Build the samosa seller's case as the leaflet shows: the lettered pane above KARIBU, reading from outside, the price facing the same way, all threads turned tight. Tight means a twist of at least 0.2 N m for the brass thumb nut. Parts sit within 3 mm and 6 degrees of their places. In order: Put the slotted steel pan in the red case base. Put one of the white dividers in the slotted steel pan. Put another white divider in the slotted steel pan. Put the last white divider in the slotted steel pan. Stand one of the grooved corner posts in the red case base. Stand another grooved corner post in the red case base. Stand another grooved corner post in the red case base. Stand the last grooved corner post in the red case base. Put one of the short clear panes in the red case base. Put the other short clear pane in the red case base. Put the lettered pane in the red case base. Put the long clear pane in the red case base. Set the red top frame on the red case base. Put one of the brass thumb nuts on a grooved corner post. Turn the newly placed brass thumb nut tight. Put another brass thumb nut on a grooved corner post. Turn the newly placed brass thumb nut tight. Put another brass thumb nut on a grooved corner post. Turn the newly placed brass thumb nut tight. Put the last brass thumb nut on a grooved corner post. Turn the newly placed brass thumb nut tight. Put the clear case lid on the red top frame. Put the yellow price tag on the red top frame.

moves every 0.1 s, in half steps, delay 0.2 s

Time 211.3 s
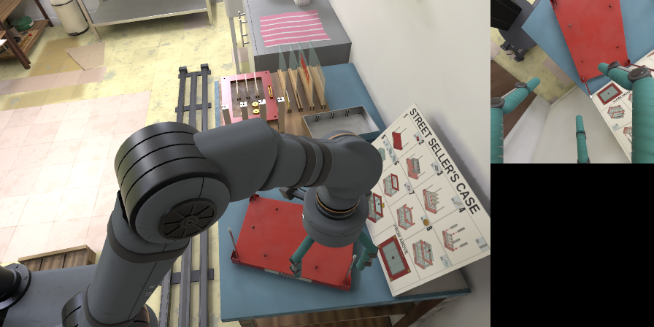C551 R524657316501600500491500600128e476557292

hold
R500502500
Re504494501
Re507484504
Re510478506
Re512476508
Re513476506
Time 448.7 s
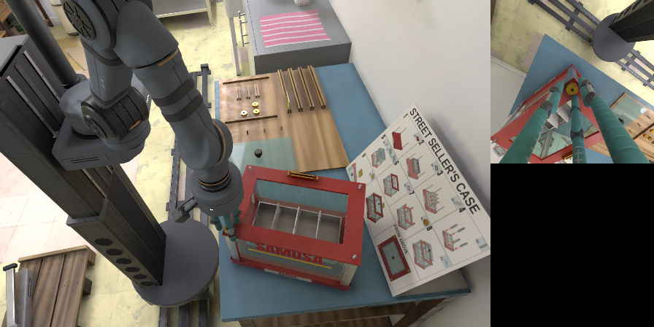C551 R472667338500600500400500507036e450541354

R500500500500496500500
hold
hold
R500500503500502500500
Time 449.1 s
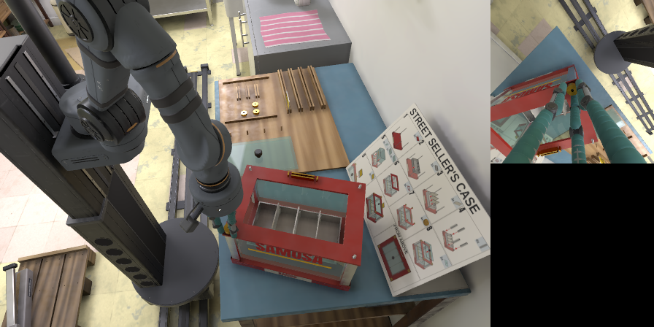C551 R472667338500600500401500486023e449541353

hold
R500500503500510500500
R500500503500550500500
R502500501500594500500
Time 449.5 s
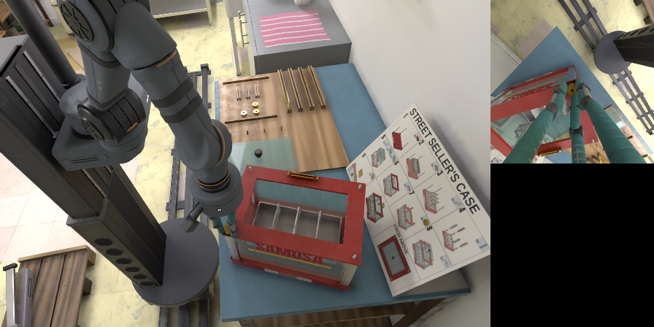C551 R472667338500600500401500487022e449541353

R502500501500616500500
R502500501499620502500
R502500501499620502500
R502500501500622500500
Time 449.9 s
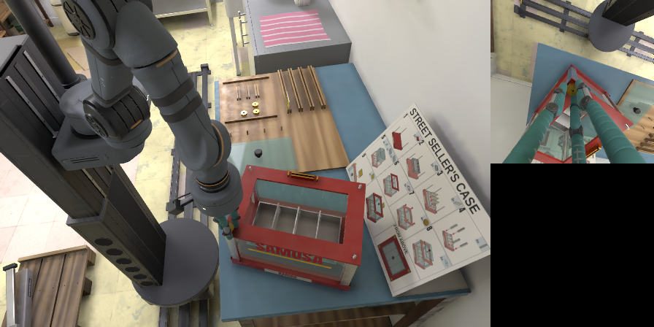C551 R472667338500600500414500552022e450541354

R502500501500622500500
R502500501500622500500
R502500501500620500500
R502500501500620500500
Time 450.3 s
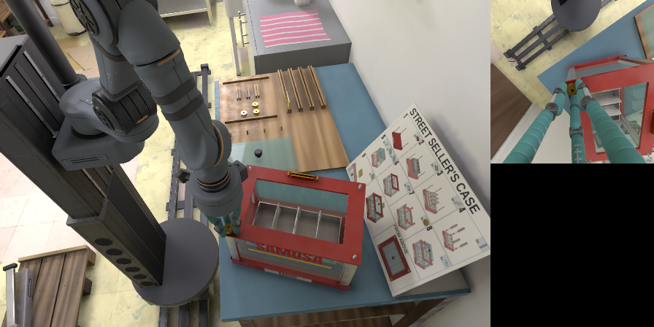C551 R472667338500600500497500600022e452541356

R502500501500620500500
R502500501499620502500
R502500501499620502500
R502500501500620500500
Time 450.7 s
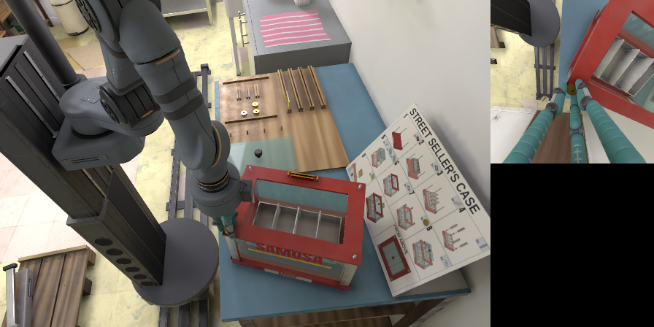C551 R472667338500600500568500573022e452542358

R502500501500620500500
R502500501500620500500
R502500501500620500500
R502500501499620502500
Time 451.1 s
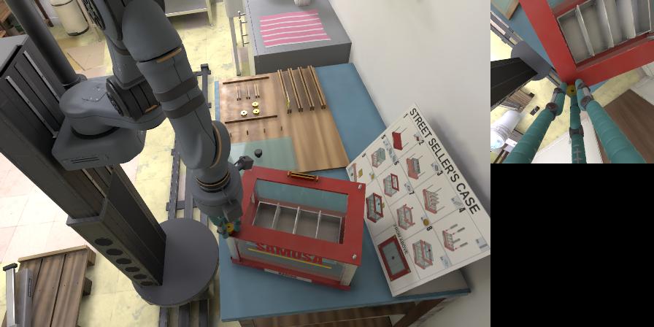C551 R472667338500600500600500494022e453543360

R502500501500620503500
R502500501500620500500
R502500501500620500500
R502500501499618502500
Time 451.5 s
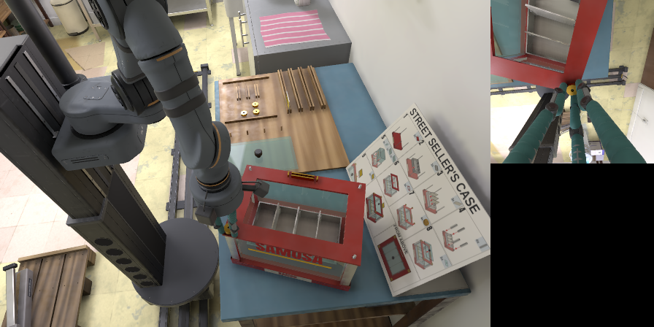C551 R472667338500600500548500412022e454544363

R502502501500618503500
R502502501502620501500
R500502503500620500500
R500502503499612502514
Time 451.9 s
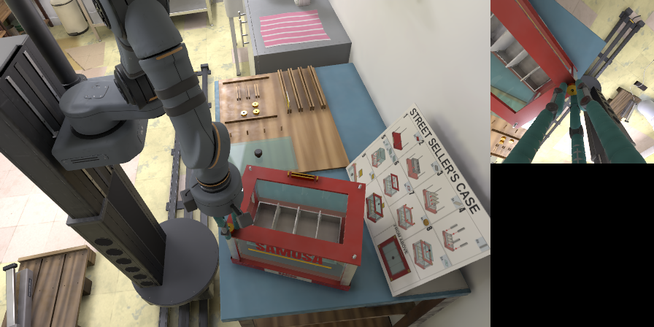C551 R472667338500600500474500403022e454545365

R500502503500570500500
R500500503500524500500
R500500500500504500500
hold
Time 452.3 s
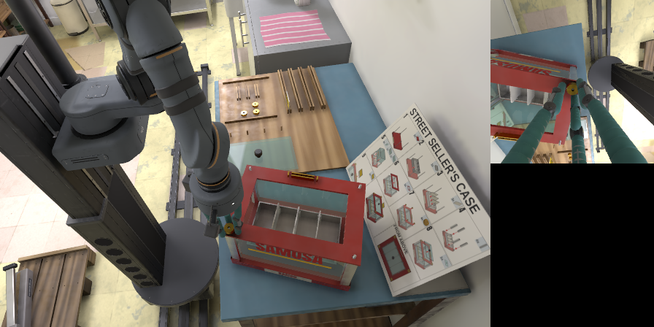C551 R472668338500600500421500439032e454546366

hold
hold
hold
R500500500500450500500
R500500500500400500500
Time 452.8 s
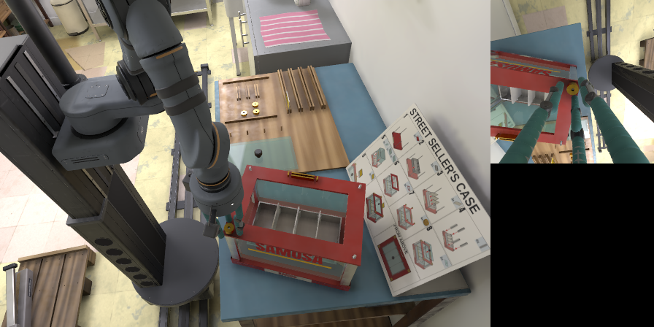C551 R472668338500600500421500439036e454546366

R500500500500382500500e502490486
R500500500501382498500
R498500499501380498500
R498500499501380498500
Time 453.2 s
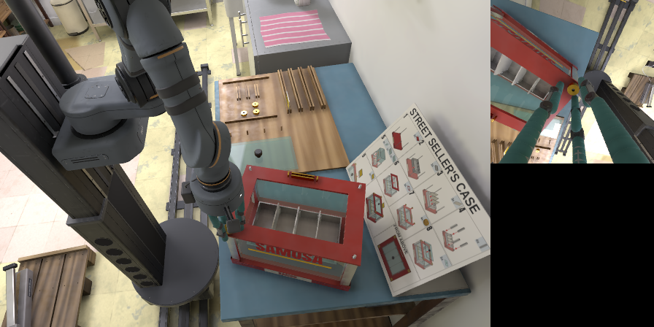C551 R473668338500600500466500406036e454545365

R500500500501380498500
R500500500501382498500
R500500500501382498500
R500500500501380498500
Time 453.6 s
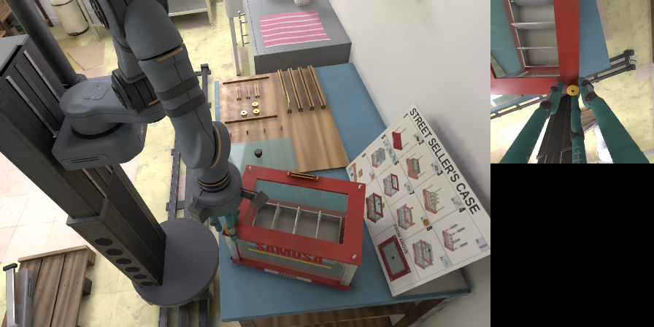C551 R472668338500600500561500421036e454543362

R500500500500382500500
R500500500500382500500
R500500500501382498500
R500500500501380498500
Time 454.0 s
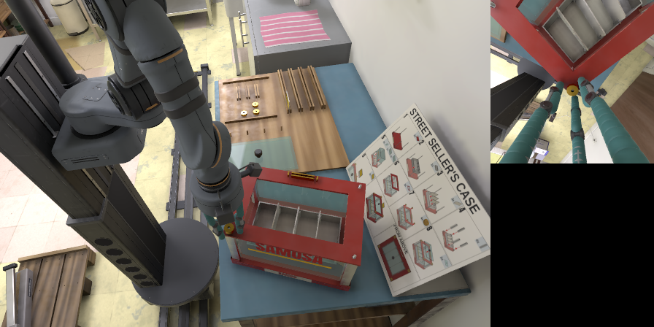C551 R472668338500600500599500486036e454543360

R498500499501380498500
R500500500501382498500
R500500500501382498500
R500500500501382498500
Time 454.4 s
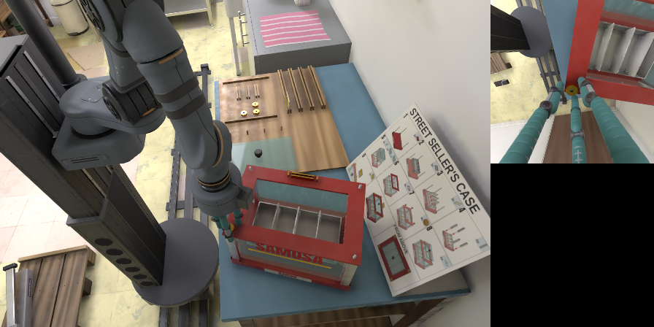C551 R472668338500600500573500568036e453542358

R500500500500382500500
R500500500500382500500
R500500500501380498500
R500500500503380500500
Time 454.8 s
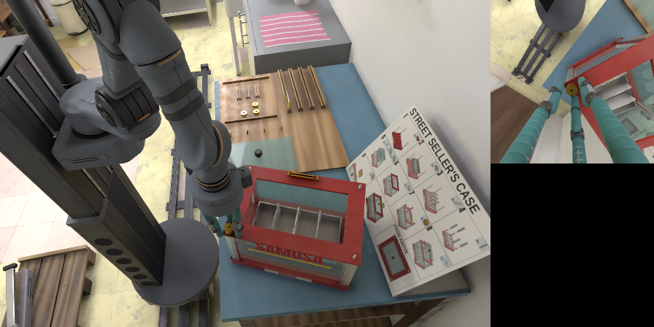C551 R472668338500600500494500600036e452542356

R498500499500382500500
R500500500500380500500
R500500500501380498500
R500500500501390498463
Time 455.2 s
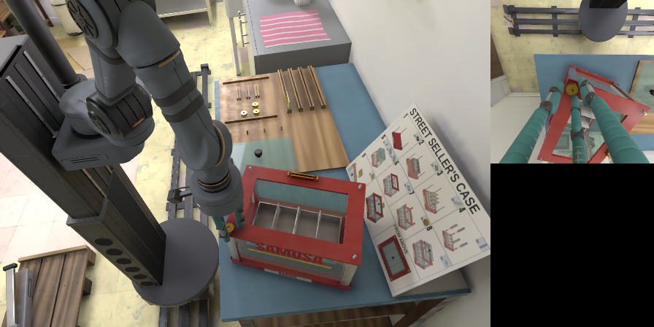C551 R472668338500600500419500558036e451541354

R500500500501430498500
R500500500500474500500
hold
hold
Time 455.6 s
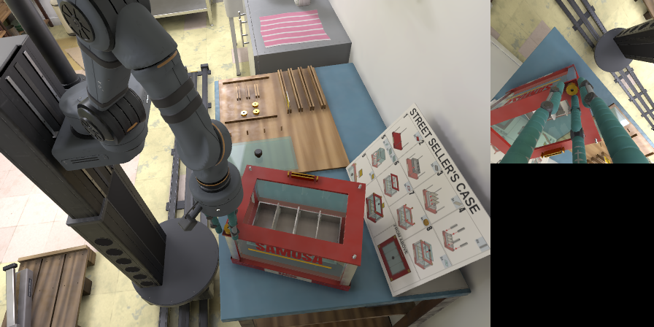C551 R472668338500600500401500488032e450542353

hold
hold
hold
R500500500500508500500
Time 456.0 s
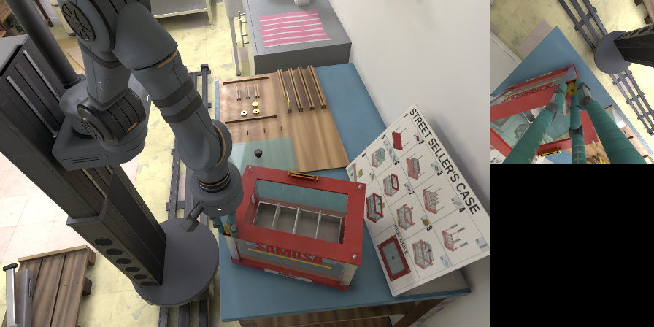C551 R472668338500600500401500487023e450542353

R500500500500550500500
R500500500500594500500
R500500500500614500500
R500500500500618500500
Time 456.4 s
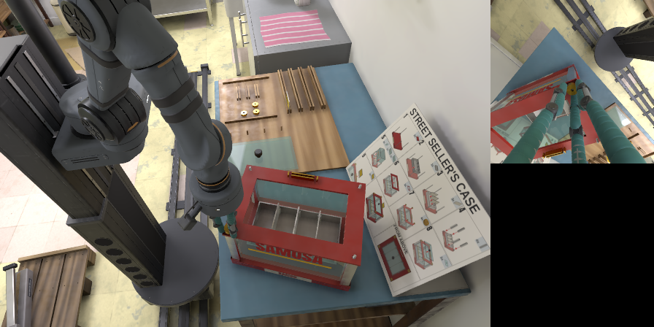C551 R472668338500600500400500502022e450542353

R500500500500618503500
R500500500500620503500
R499500502499620502500
R500500503500620500500
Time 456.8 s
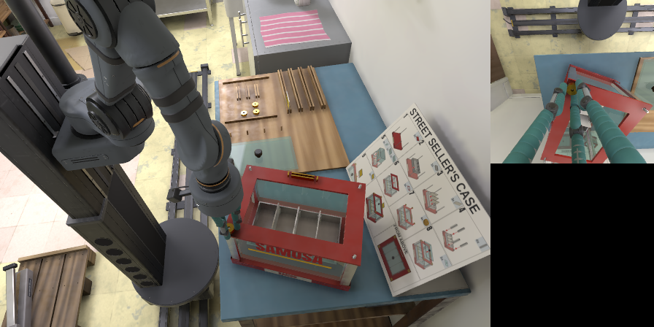C551 R472668338500600500445500584022e452542355

R500500503500618500500
R500500503500618500500
R500500503500618503500
R500500503500620503500
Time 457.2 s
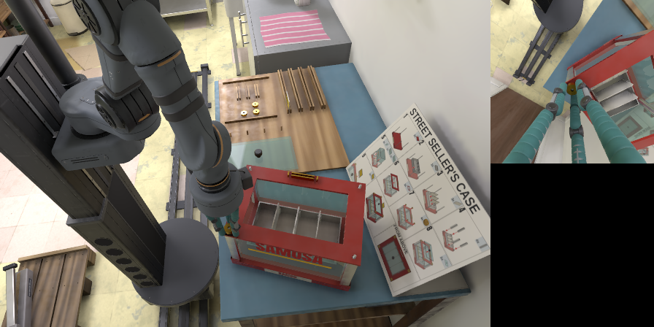C551 R472668338500600500530500595022e452542357

R500500503500620500500
R502500504500620500500
R502500504499618502500
R503500503499618502500
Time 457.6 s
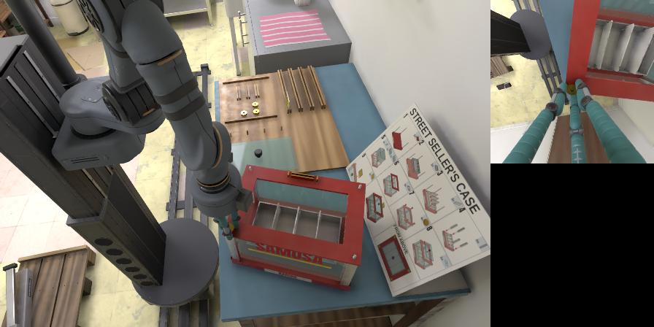C551 R472668338500600500589500547022e453542358

R503500503500618500500
R503500503500620500500
R503500503499620502500
R503500503499620502500
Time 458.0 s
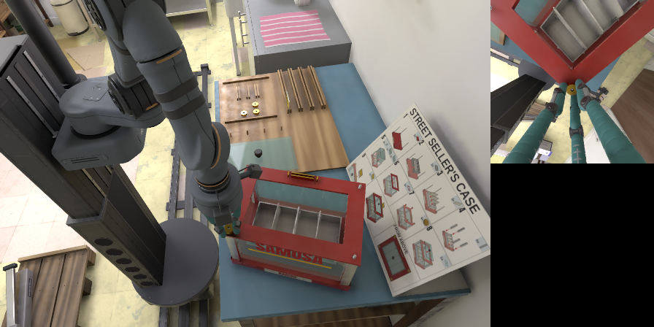C551 R472668338500600500592500461022e454543361

R503500503500620500500
R503500503500618500500
R503502503500618503500
R503502503500620503500
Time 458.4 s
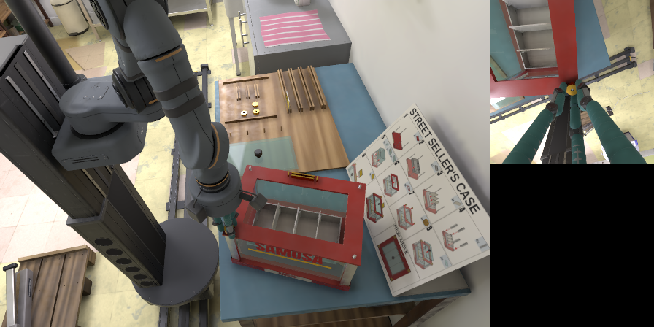C551 R472668338500600500517500401022e454544364

R503502503500620500500
R502502501500610500514
R502502501500570500500
R503500500500526500500
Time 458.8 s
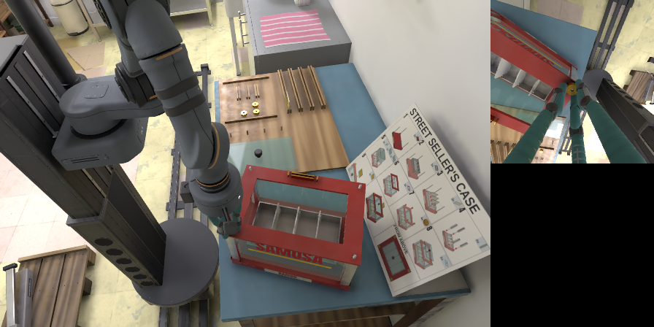C551 R472668338500600500435500424022e454546366

hold
hold
R500500500
hold
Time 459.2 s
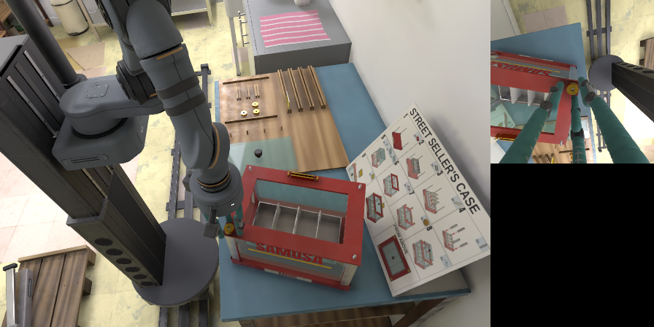C551 R472668338500600500421500439036e454546366

hold
hold
R500500500500454500500
R500500500500406500500
R500500500500388500500
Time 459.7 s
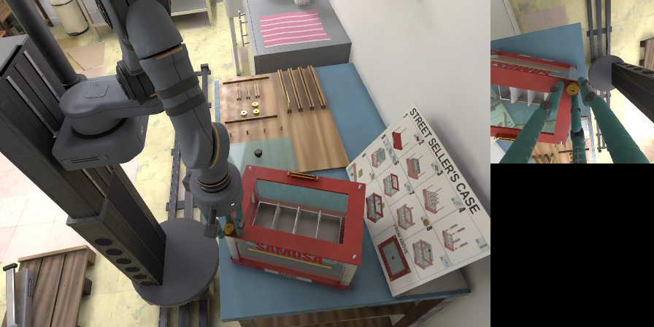C551 R472668338500600500423500436036e454546366

R500500500501388498500
R500500500501388498500
R498500499501388498500e499492483
R500500500501386498500
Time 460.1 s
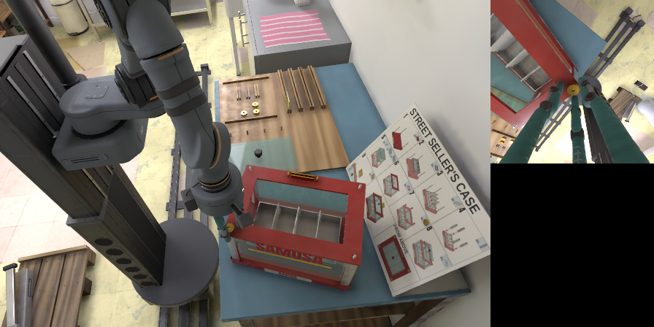C551 R472668338500600500494500400036e454545365

R500500500501386498500
R500500500501388498500
R499500502501388498500
R500500500500388497500
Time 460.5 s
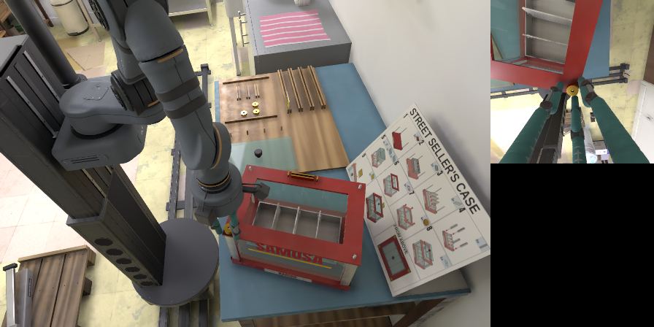C551 R472668338500600501571501429036e454544362

R501500498500386497500
R500500500500388500500
R500500500500388500500
R500500500501388498500
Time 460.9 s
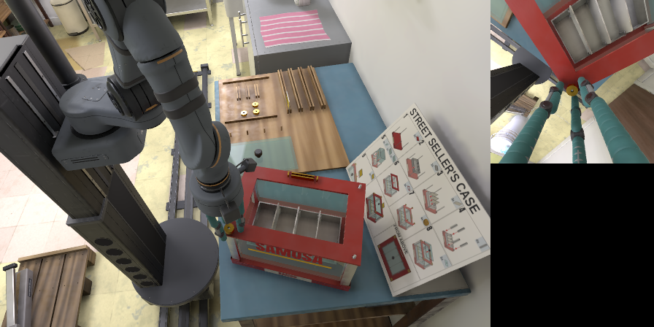C551 R473668338500600500600500505036e454543360

R498500499501388498500
R498500499501388498500
R500500500500386500500
R502500501500388500500
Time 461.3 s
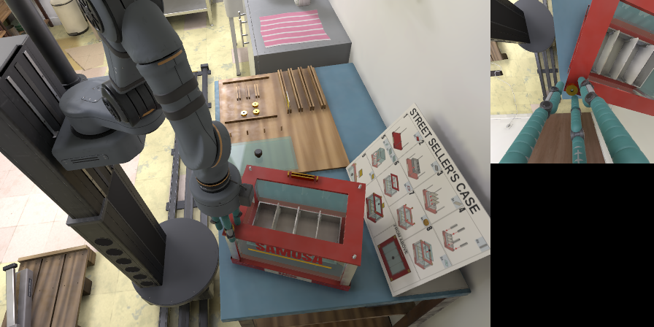C551 R472668338500600500555500584036e453542358

R502500501500396500463
R500500500501434498500
R498500499503474500500
hold
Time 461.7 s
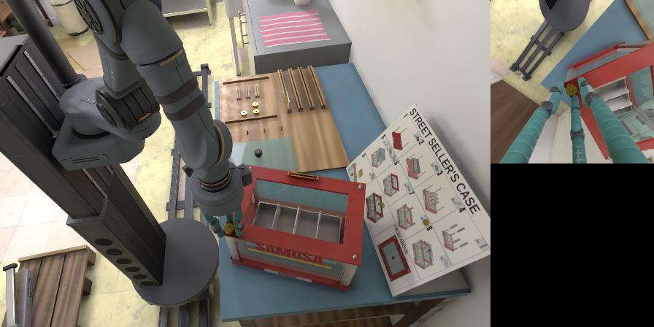C551 R473668338500600500488500599030e452542356

hold
hold
hold
hold
